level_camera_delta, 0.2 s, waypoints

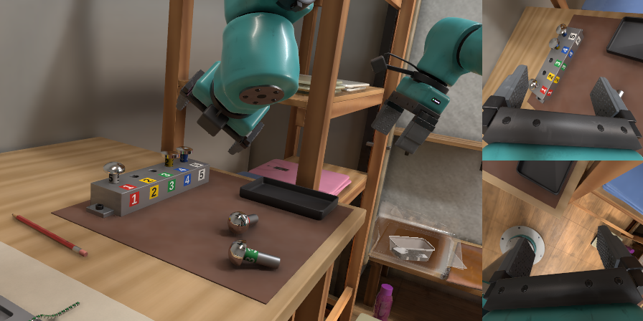R 304 128 765, -38 92 6, -13 -11 98, 94. L -31 113 628, -29 52 81, 82 57 -7, 94. Camera 281, 3 26 96, 99 -11 0

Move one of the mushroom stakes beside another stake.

R500500500 L500508523514479469500
